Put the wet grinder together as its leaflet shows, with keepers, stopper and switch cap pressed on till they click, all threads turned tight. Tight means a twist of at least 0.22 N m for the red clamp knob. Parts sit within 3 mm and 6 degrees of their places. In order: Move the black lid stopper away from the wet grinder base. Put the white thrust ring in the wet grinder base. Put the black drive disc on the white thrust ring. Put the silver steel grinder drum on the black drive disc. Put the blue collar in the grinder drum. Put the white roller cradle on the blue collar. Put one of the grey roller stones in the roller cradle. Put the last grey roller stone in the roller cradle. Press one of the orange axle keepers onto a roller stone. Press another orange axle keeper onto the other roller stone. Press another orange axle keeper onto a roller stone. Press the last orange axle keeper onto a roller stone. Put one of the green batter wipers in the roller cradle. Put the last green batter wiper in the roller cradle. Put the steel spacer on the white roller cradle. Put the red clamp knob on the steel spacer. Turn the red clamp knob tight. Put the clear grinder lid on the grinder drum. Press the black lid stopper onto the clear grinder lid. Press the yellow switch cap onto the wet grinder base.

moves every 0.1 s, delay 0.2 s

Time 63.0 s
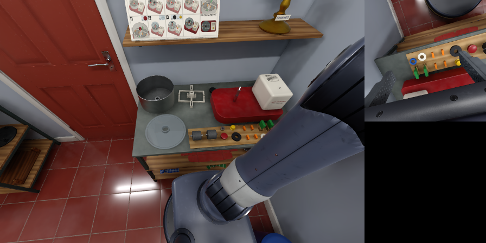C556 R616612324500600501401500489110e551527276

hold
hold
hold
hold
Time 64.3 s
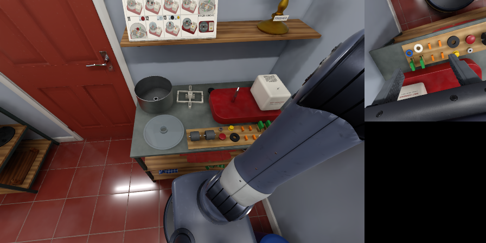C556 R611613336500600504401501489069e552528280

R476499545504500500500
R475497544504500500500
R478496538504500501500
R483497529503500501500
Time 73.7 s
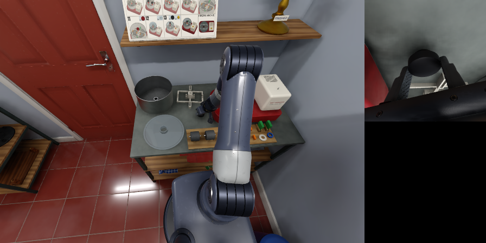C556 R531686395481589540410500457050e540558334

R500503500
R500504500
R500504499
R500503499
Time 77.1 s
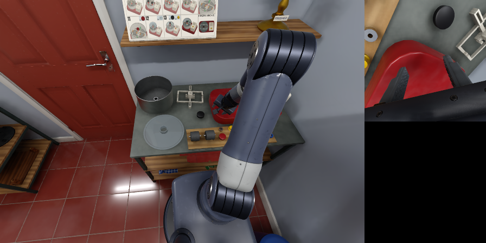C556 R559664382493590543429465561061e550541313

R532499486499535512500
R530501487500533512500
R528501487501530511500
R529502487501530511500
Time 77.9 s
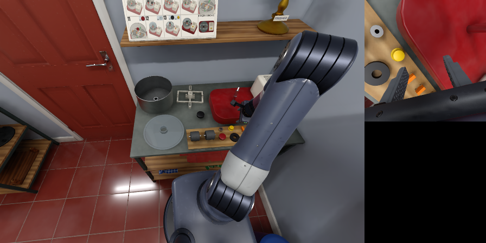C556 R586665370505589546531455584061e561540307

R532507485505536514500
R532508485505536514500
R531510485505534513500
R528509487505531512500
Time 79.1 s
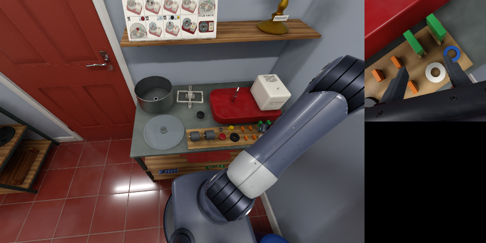C556 R623678354521584549594497465061e585551304

R502502499501503501500
hold
hold
hold
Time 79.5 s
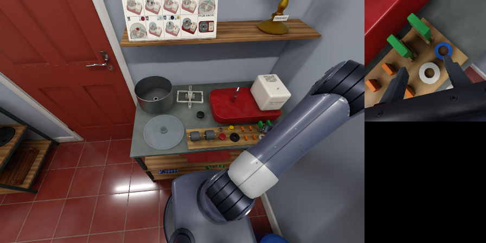C556 R625679353523584549591500458061e586553304

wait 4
R499505499
R498511498
R498518497
R498520497
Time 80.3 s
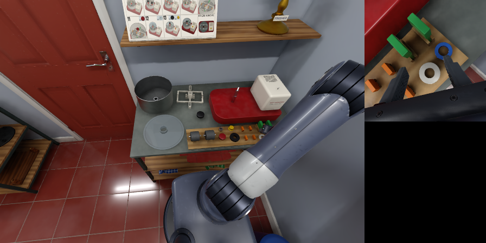C556 R625681353523584549591500458061e588554305

R499518498
R499513499501500500500
R499506500
hold
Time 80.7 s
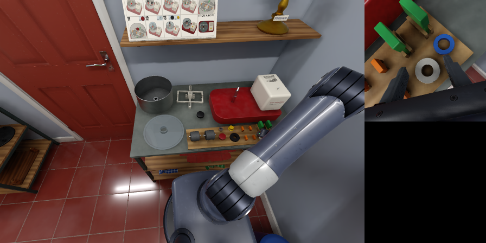C556 R624689352523584549591500458061e592560308

hold
R500499499500500500470
hold
hold
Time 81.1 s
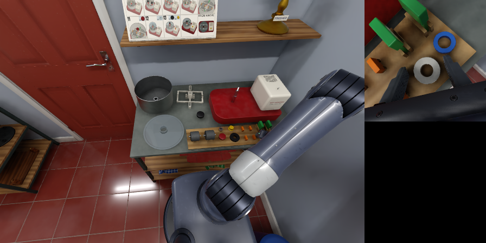C556 R624690352522584550591500458058e592560308

R499500500
hold
hold
hold
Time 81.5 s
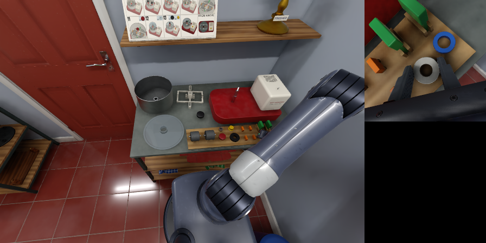C556 R624690352522584550591501458042e592560308

hold
R500493500
R499485500
R498476502
R497469506
R493465512500499500500
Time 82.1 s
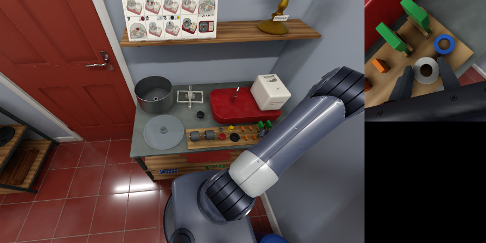C556 R624684352523584550591500458042e589556306

R490464517500498500500
R488467520500497500500
R487470522
R489477519500498500500
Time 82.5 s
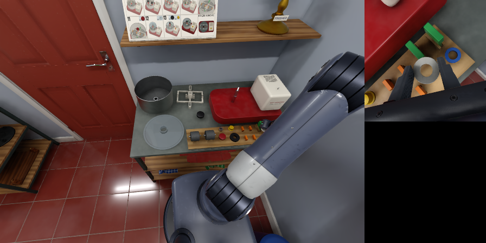C556 R620669359521584551592500461042e578546303

R490481517500498500500
R488477522500498500500
R484471529500497500500
R481468533500496501500
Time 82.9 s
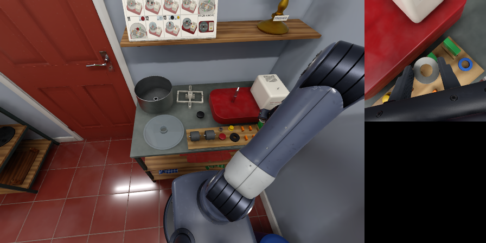C556 R615659368520584551593500464042e570541302

R480467534500496501500
R483472528500497500500
R487479521500498500500
R489482518
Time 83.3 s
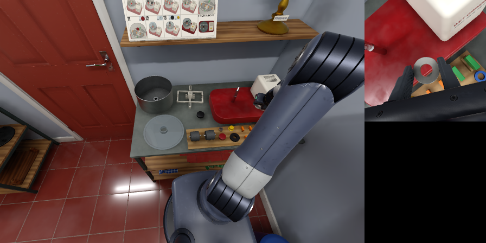C556 R606644383517584552595500469042e562538302

R488483519501498500500
R483482527501497500500
R478482534500496500500
R479488531500497500500
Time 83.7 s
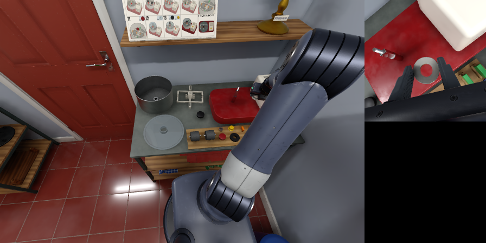C556 R601637392515584553596500472042e558537304

R482495525501498500500
R485499519501498500500
R486500518500498500500
R485502519500498500500
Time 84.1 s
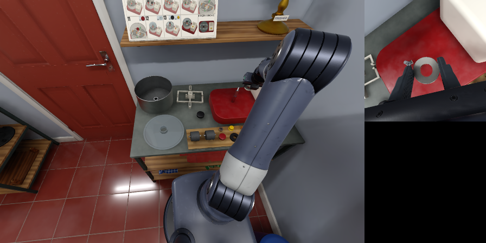C556 R593635404513584553597500476042e556539309

R485505519
R490508513501499500500
R496508504
R499505500
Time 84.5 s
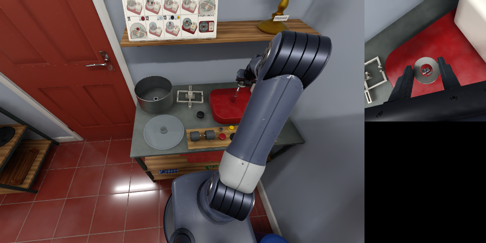C556 R587637411512584554597500478042e554542314

R500501499
hold
hold
hold
hold
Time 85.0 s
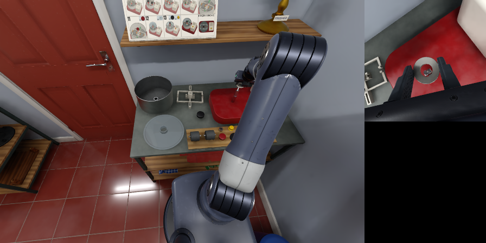C556 R587638412512583554597500478042e555543315

R501499498
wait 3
R497502499499500500500
R495506499
R496512500
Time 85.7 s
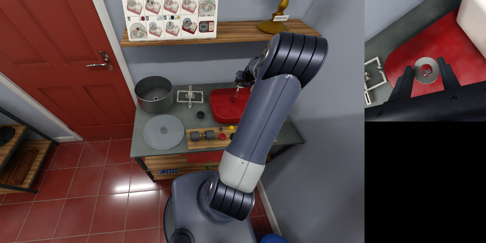C556 R586639411512584553598500478042e554543315

R498518499500500501500
R499522499
R500522499
R500522499
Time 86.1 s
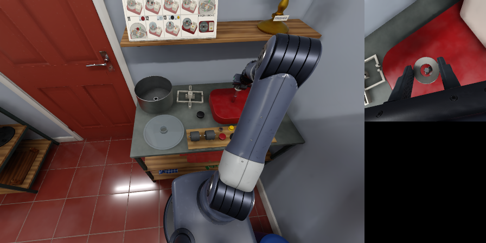C556 R585646411511584553597501478042e555546318

R500521499
R500518499
R500513499
R500507499
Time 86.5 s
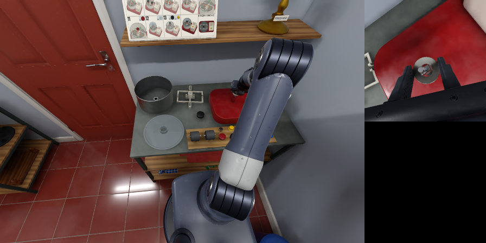C556 R585656412511584553597501478042e557550322

R500501499
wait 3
R501500499
hold
R501502499
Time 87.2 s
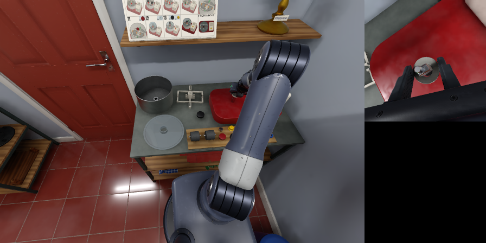C556 R585658412511584553597501478042e557551323

R500504499
R500505499
R500505499
R500507499
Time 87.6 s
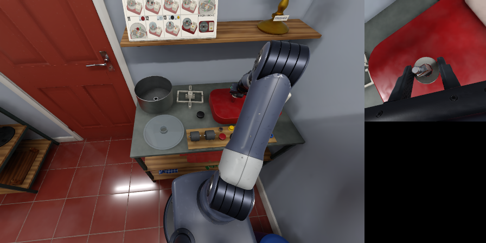C556 R586659412511584553597501478042e558551324

R500505499
R500504499
R500504499
R500505499
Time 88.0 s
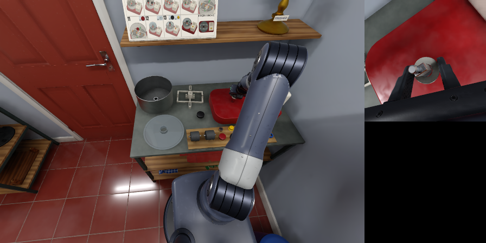C556 R586662411511584553597501478042e558553325

R500505499
R500505500
R500505500
R500504499
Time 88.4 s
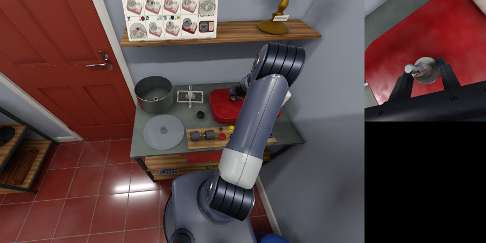C556 R586664411511584553597501478042e559554326

R500504499
R500505499
R500505499
R500505499
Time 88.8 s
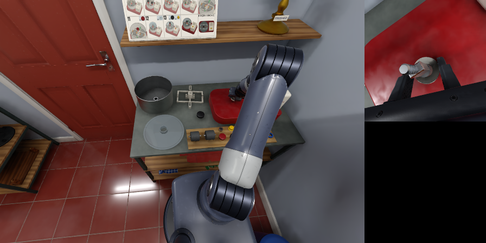C556 R586666412511584553597501478042e559555327

R500505499
R500504500
R500504499
R499504499
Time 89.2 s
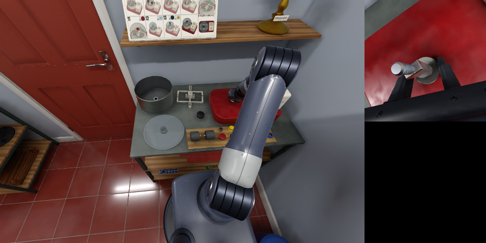C556 R586669412511584553597501478042e559557328

R500505499
R500505499
R500505499
R500504499
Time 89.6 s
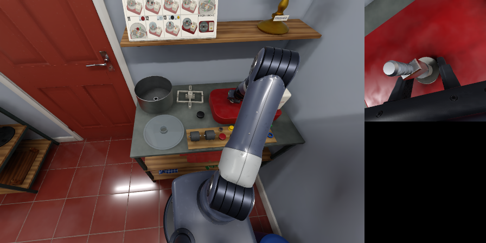C556 R586672412511584553597501478042e560558330

R500504500
hold
hold
R500499499
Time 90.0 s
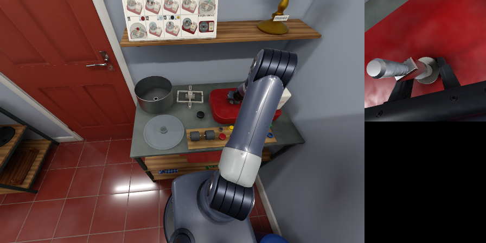C556 R586673412511584553597501478042e560559330

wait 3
R500499500500500500511
hold
hold
R500500499
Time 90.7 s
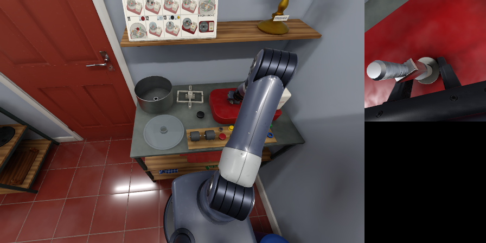C556 R586673412511584553597501478052e560559330

hold
R499496496
R498492493
R498485489
R497480486
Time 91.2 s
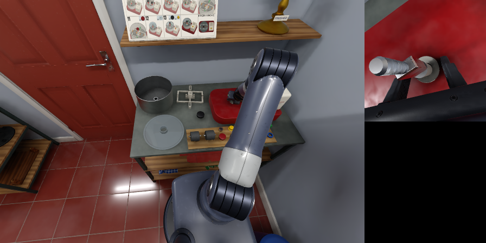C556 R585672410511584553597501478053e560558329

R497480485500499500500
R497484484500498500520
R498489480500498500500
R497493474500497500500
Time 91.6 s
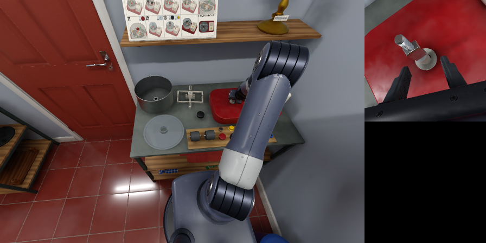C556 R584664404511584553598501479053e558550323

R498496475500496500500
R499498479500497500500
R498501475500496500500
R497503467499494500500
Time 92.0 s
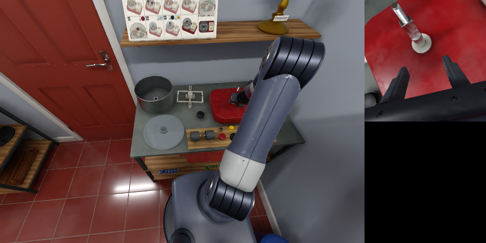C556 R583662393508584554599501484072e558545317

R497505467499494500500
R498508471500495500500
R499509476500496500500
R499509479500496500500
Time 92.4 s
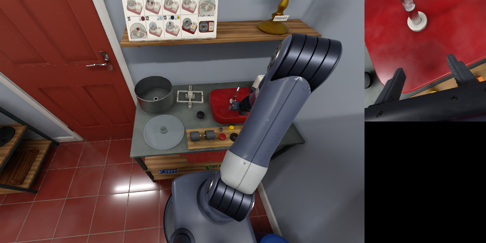C556 R582664381504584554600500492073e560543312

R498512473500495500500
R498515465500494500500
R498515464500494500500
R498513469500494500500
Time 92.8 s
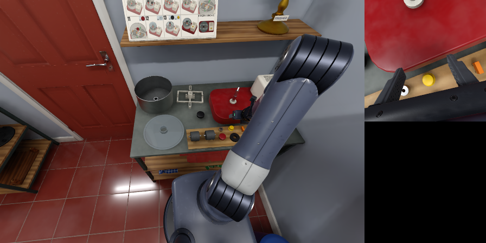C556 R582671367500584554600500500073e564543310

R498513471500494500500
R498513471500495500500
R498512477500496500500
R499510485
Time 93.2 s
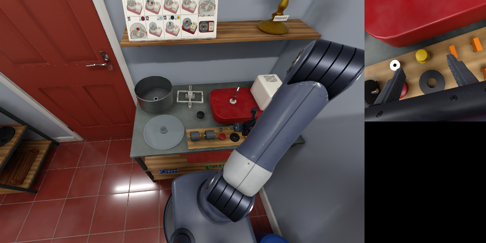C556 R581676356496584554600500507073e571545308

R499506493500499500500
hold
hold
hold
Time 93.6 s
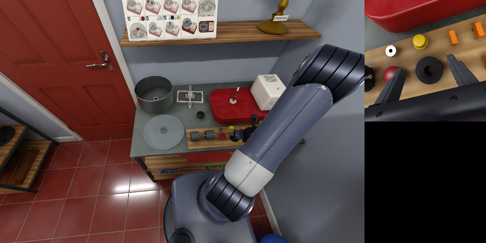C556 R581679352495584554600500509073e574547309

hold
R500500500
R500501500
hold
R499500500
hold
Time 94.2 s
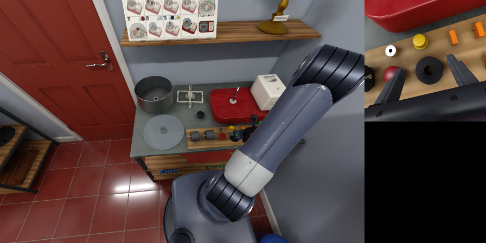C556 R581679352495584554600500509073e574547309

hold
R500505499
R500512499
R500518499
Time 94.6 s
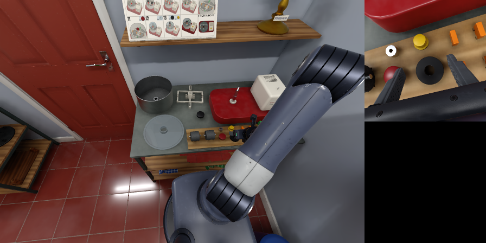C556 R581680352495584554600500509073e574548310

R500521499
R501519499
R500513500
R500506500
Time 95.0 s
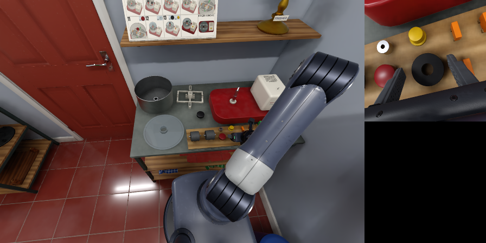C556 R581689352495584554600500509073e579555315

R500502499
hold
R499499499500500500472
hold
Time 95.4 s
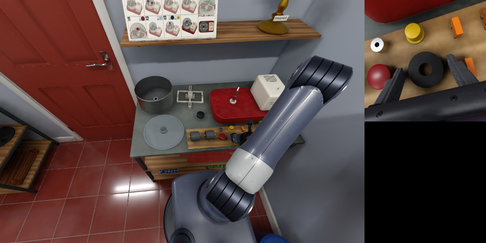C556 R581690352495584554600500509073e580557316

hold
R500500500
hold
hold
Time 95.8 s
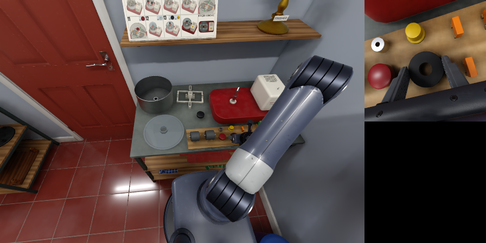C556 R581690352495584554600500509056e580557316

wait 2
R500494500
R500487500
R500478501
R500470504
R501466509
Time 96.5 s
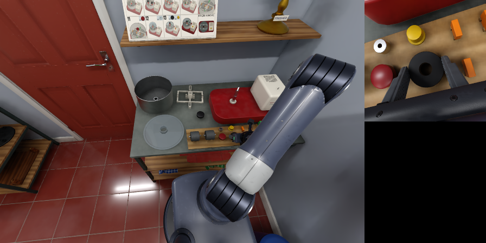C556 R581686352495584554600500509055e577552313

R502465513
R503471515
R502479515
R502483515
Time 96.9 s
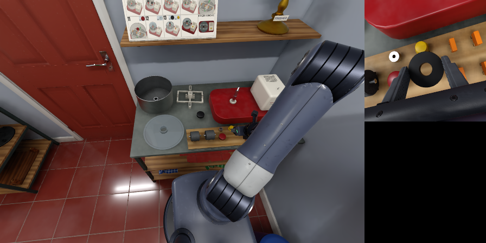C556 R582670357495584554600500509055e568541305

R503482516
R504475522
R505468529
R506466530
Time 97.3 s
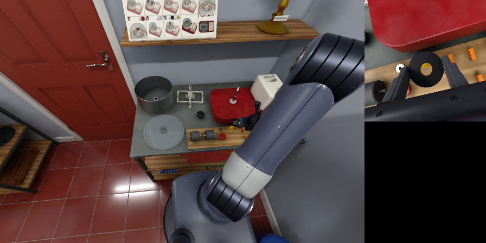C556 R582663364495584554600500509055e563538302

R506468528
R505475522
R504481517
R504479520
